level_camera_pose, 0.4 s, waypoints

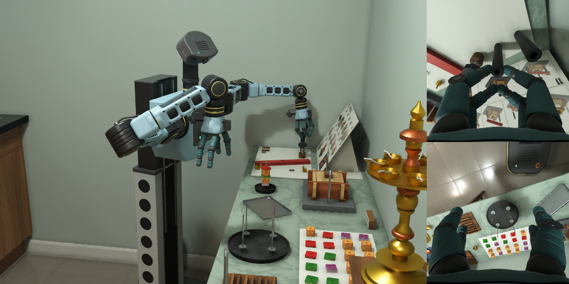R 3 481 1436, 0 100 0, 45 0 89, 112, tips 19 -66 131, 19 66 131, -19 66 131, -19 -66 131. L 464 666 2333, 19 97 -16, 65 0 76, 13, tips 19 14 130, 19 -15 130, -19 -6 127, -19 5 127. Base. Camera 776, 0 29 96, 100 0 0
R501620609500600500545500589112t500500500i500500500m500500500r500500500 L616666833519597484565500576013t500500500i500500500m500500500r500500500 B500500500

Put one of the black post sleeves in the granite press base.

L616646829519597484565500576000t500484493i500526487m500514492r500486492
